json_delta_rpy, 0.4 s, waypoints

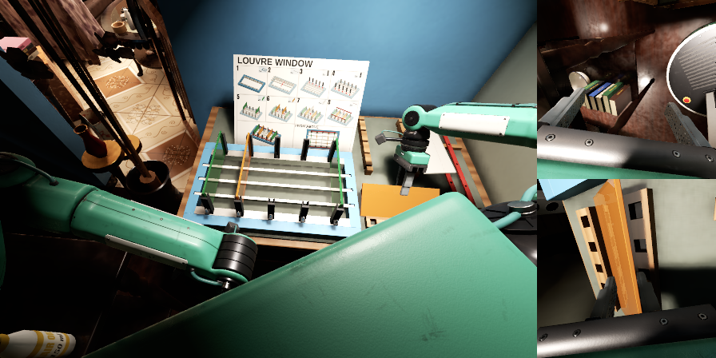R 331 -560 68, -49 27 -83, 73 -40 -56, 28. L 298 65 90, 16 46 -87, -66 -61 -44, 110. Base. Head -24 56. Camera 120 -32 713, 52 -22 -83, -40 -92 0

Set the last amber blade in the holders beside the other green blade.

{"right": {"position": {"x": -21.2, "y": 11.9, "z": 5.7}, "rotation": {"roll": 0.1, "pitch": 0.2, "yaw": 0.0}, "grip": 0.25}, "left": {"position": {"x": 0.2, "y": 0.0, "z": -0.1}}, "base": {"forward": 0.1, "left": 0.0, "turn_left": 0.0}, "head": {"pan": 0.0, "tilt": -0.1}}
